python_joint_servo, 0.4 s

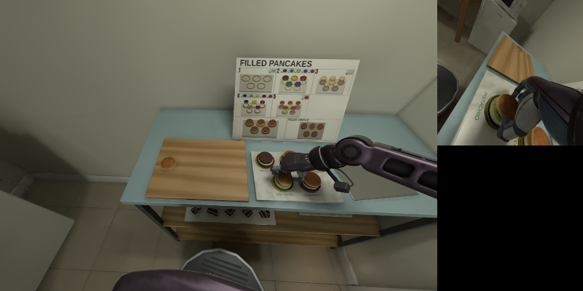R joints 90 57 -107 113 108 -44 -43, 418 -114 43, 0 1 -100, 7 100 1, 24, tips 13 14 91, 14 65 91, 5 37 53, -8 36 47, -18 35 43. Torso joints 643. Base. Camera 124 19 509, 61 18 -77, 28 -96 0
arm.servo_j([1.567, 0.989, -1.866, 1.964, 1.894, -0.761, -0.746])
arm.gripper.move(0.024)
arm.move_thumb(0.013, 0.014, 0.091)
arm.move_index(0.014, 0.065, 0.091)
arm.move_middle(0.005, 0.037, 0.053)
arm.move_ring(-0.008, 0.036, 0.047)
arm.move_little(-0.018, 0.035, 0.043)
torso.move(0.643)
base.move(0.000, 0.000, 0.000)

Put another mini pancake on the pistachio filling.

arm.servo_j([1.597, 0.981, -1.911, 1.962, 1.908, -0.737, -0.756])
arm.gripper.move(0.010)
arm.move_thumb(0.013, 0.019, 0.090)
arm.move_index(0.014, 0.060, 0.090)
arm.move_ring(-0.008, 0.036, 0.048)
torso.move(0.641)
